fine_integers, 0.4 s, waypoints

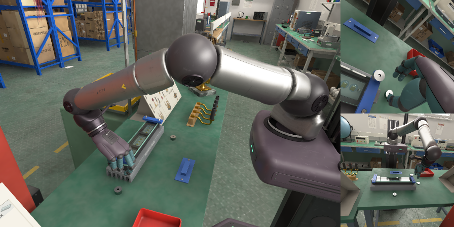R 532 176 908, 0 0 -100, -99 14 0, 38, tips 15 20 124, 24 73 125, 6 73 126, -10 40 66, -22 39 59. Base. Camera 258 587 1376, 24 -84 -49, -95 -30 4
53194,17586,90775,20634,-23689,54,3804,1498,2033,12440,2377,7329,12509,619,7345,12551,-995,4023,6592,-2159,3931,5944,0,0,0

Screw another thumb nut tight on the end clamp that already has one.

53324,20110,85977,23130,-21215,54,3820,1550,2041,12444,2391,7371,12513,620,7393,12592,-999,4097,6600,-2138,3933,5950,1,11,2
